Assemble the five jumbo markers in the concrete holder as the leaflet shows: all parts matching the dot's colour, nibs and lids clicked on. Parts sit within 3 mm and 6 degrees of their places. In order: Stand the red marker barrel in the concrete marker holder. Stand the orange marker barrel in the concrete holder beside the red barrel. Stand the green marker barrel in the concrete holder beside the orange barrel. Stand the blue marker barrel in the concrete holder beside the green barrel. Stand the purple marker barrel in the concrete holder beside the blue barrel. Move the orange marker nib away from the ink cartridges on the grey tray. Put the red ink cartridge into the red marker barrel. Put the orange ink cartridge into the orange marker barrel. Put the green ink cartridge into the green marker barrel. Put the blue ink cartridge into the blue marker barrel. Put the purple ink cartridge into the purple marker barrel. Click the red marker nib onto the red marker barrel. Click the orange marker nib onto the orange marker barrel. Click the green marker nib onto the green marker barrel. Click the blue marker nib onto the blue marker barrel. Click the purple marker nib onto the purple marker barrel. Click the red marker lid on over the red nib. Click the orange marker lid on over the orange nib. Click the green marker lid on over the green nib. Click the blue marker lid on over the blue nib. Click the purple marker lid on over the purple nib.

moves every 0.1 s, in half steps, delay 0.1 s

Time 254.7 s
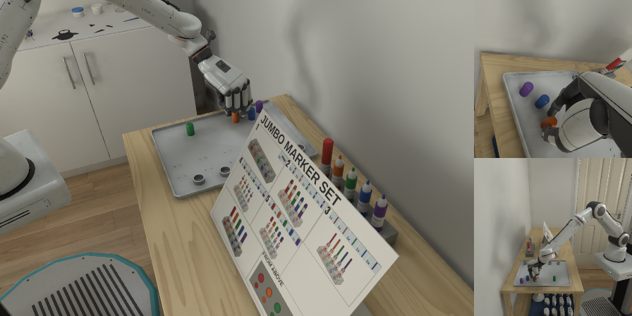C540 R488670513500600500587500450006t522550676i526592678m505562604r486557593l470556584e396546467

Rm502500495r500500496l501501496
Rm501500496r500500496l501501497
Rt500509498i499491498m501500496r500501496l501501497
Rm501500496r500501496l500501497
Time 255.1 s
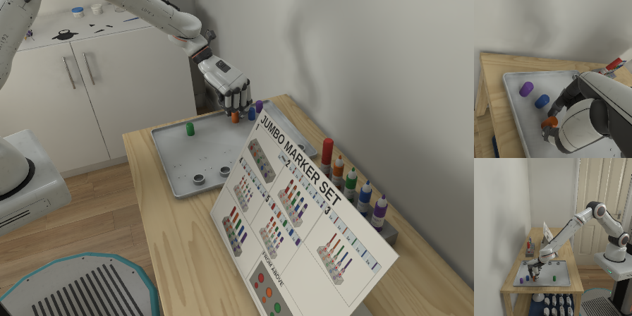C540 R488670513500600500587500450004t522551676i525591677m508561598r486557588l470557579e396546467

Rm501500496r500501496l500501497
R498494498t501512496i500487496m501500496r499501496l500501497
R498476498t502518494i502481494m501501497r499501497l500501497
R500454498t501519493i502480494m500502498r499501497
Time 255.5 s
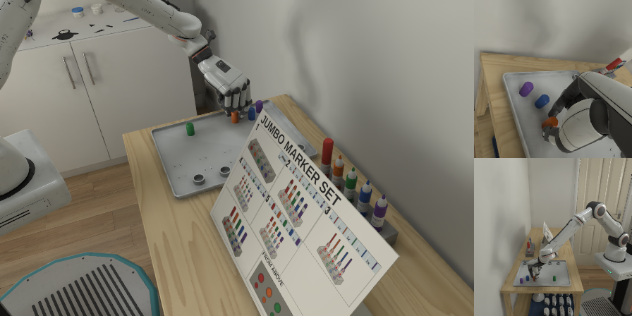C540 R488669513500600500587500450004t521551676i523591677m509561592r486558583l470558575e396546467

R502428496t501519493i503480494m500502498r500502498
R504410494t501516495i502483495l500500499
R507396490500498500500t501513496i502485496r500502499
R509394483t501516495i502483495
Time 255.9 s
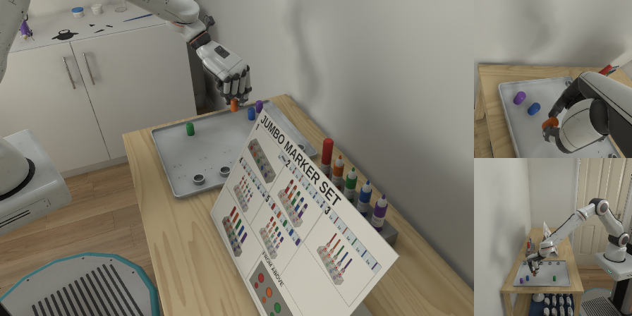C540 R488656513501600500587500450004t520551676i522591677m509564590r486560580l469559573e392540463

R514394475500498500500t502518494i503481494
R520396467500496500500t501519494i503480494
R529402458
R534410448498498500500t501516495i502483495m500500499
